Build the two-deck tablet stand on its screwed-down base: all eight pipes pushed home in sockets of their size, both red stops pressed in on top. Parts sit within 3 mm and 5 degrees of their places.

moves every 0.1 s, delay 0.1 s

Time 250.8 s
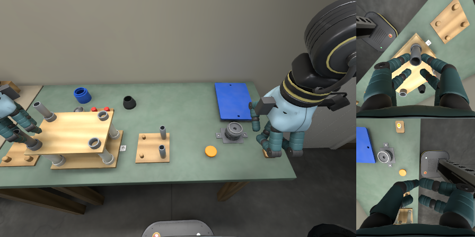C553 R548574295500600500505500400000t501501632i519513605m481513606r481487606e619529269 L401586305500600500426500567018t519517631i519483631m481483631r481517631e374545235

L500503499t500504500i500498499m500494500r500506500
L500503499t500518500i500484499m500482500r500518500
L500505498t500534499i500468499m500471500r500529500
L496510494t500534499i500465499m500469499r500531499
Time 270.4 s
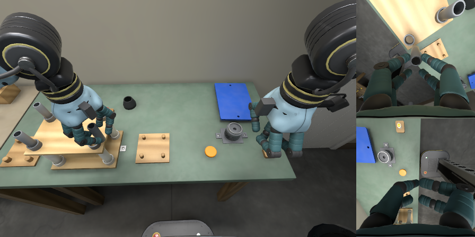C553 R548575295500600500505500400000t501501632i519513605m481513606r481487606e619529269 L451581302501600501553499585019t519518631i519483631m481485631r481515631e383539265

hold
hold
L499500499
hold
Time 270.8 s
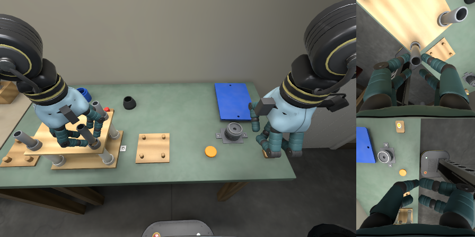C553 R548575295500600500505500400000t501501632i519513605m481513606r481487606e619529269 L444581300500600500567500574019t519518631i519483631m481484631r481516631e380540261

hold
hold
L500502499
L500504500
L500507499
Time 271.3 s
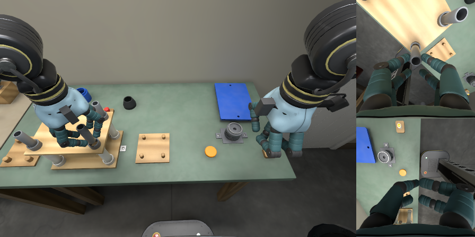C553 R548575295500600500505500400000t501501632i519513605m481513606r481487606e619529269 L444581300500600500567500574019t519518631i519483631m481484631r481516631e380541261

L500509499
L500511499
L500512499
L499511499
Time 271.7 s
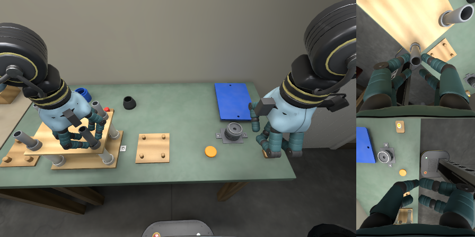C553 R548575295500600500505500400000t501501632i519513605m481513606r481487606e619529269 L444584301500600500567500574019t519518631i519483631m481484631r481516631e380541260

L499509498
hold
L500503498i500501500
L500503499t500499500
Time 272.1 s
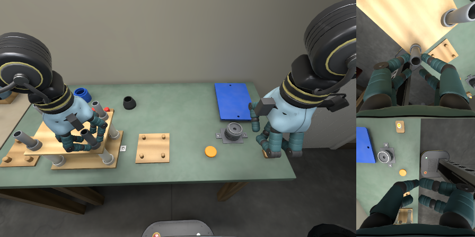C553 R548575295500600500505500400000t501501632i519513605m481513606r481487606e619529269 L444587300500600500567500574019t519518631i519483631m481484631r481516631e380542260

L500506499t500501500i500499500m500499500r500501500
L500514499t500504500i500497500m500496500r500504500
L500522499t500506500i500494500m500494500r500506500
L500529499t500516500i500484500m500484500r500517500e499506498
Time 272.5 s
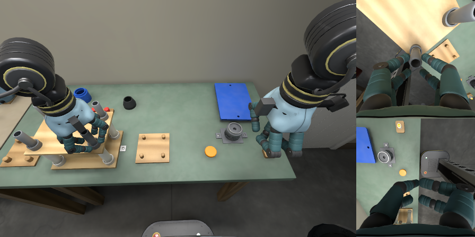C553 R548575295500600500505500400000t501501632i519513605m481513606r481487606e619529269 L444590300500600500567500574023t519520631i519481631m481482631r481518631e380543260

L500533498t500525500i500474500m500473500r500527500e499506498
L500533498t500529500i500470500m500469500r500531500
L500531499
L499526500i500487499
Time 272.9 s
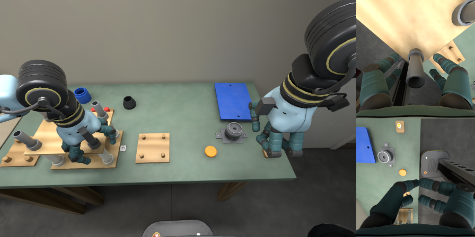C553 R548575295500600500505500400000t501501632i519513605m481513606r481487606e619529269 L444598300500600499567500574067t519542632i519460632m481460632r481540632e379545259

L498521501t500503499
L498517501
L497515501
L498514500
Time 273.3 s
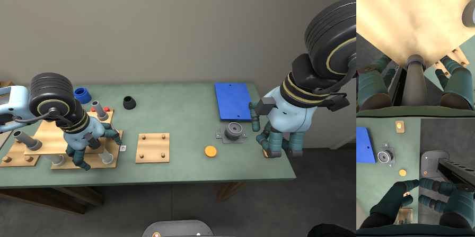C553 R548575295500600500505500400000t501501632i519513605m481513606r481487606e619529269 L443605301500600500567500574090t519553631i519447631m481447631r481552631e379547259

hold
hold
L497512500
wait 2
L497500500
L497487500
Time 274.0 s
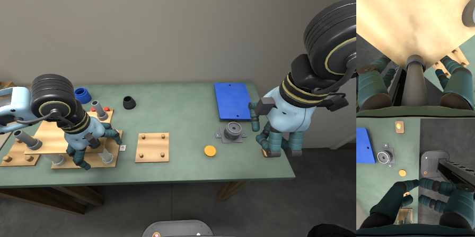C553 R548575296500600500505500400000t501501632i519513605m481513606r481487606e618529270 L443605302499600501567500574090t519553631i519447631m481447631r481553631e379547260

L497467500
L499447500
L501434498
L501431497
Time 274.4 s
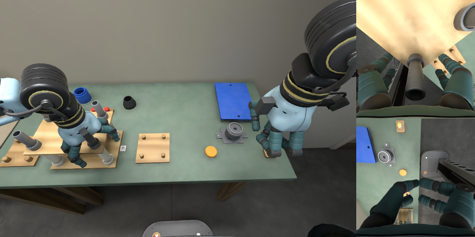C553 R548574295500600500505500400000t501501632i519513605m481513606r481487606e620529269 L443598301500600500567500575090t519553631i519447631m481447631r481553631e380545258

L501439498e504478505
L500451499e504482505
L500468499
hold
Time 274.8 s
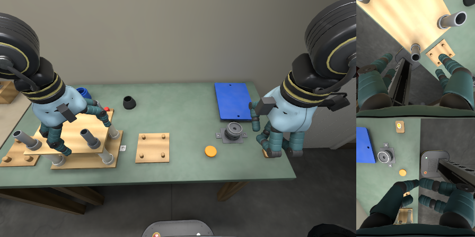C553 R548574295500600500505500400000t501501632i519513605m481513606r481487606e619529269 L443581301500600500567500575090t519553631i519447631m481447631r481553631e380539260

L500492498
hold
hold
hold
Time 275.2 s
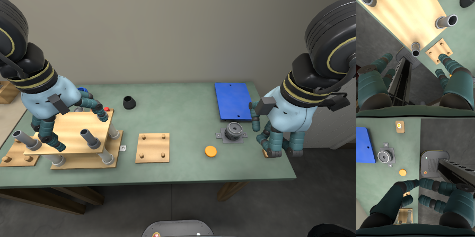C553 R548574295500600500505500400000t501501632i519513605m481513606r481487606e619529269 L443575301500600500567500574090t519553631i519447631m481447631r481553631e381538260

hold
hold
hold
L501500499
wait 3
B501499500
B507495497
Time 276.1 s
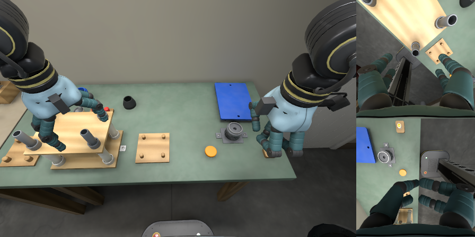C553 R548574295500600500505500400000t501501632i519513605m481513606r481487606e619529269 L443575301500600500567500574090t519553631i519447631m481447631r481553631e381537261

B518486492
B531476486
B540468482
B544465480
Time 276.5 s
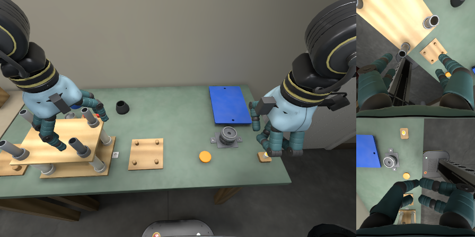C553 R549574296501600500505500400000t501501632i519513605m481513606r481487606e619529270 L444575302501600500567499574090t519553631i519447631m481447631r481553631e381538260

B543465480
B538470482
B528478487
B515489493
